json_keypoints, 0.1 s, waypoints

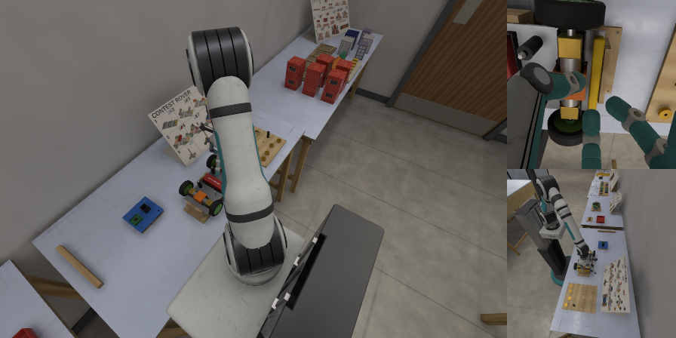R 431 -325 987, -1 0 -100, -76 -65 0, 28, tips 0 -22 147, 113 -37 129, 13 18 146, -13 18 147, -113 -37 129. Base. Camera -18 124 1735, 32 -49 -81, -83 -55 0
{"arm": {"points": [432.0, -325.7, 1107.2, 449.5, -309.8, 987.1, 413.0, -341.1, 987.2], "thumb": [0.0, -22.1, 146.6], "index": [112.9, -36.5, 129.1], "middle": [13.0, 17.9, 146.3], "ring": [-12.9, 17.5, 146.7], "little": [-112.5, -36.8, 129.4]}, "base": [0.0, 0.0, 0.000]}

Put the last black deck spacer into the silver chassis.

{"arm": {"points": [427.0, -356.1, 1106.9, 443.4, -339.8, 986.7, 409.9, -374.0, 987.0], "thumb": [0.0, -22.2, 146.6], "index": [112.5, -36.3, 129.5], "middle": [13.2, 17.9, 146.2], "ring": [-12.5, 17.1, 146.1], "little": [-113.0, -36.8, 129.6]}, "base": [0.0, 0.1, 0.000]}
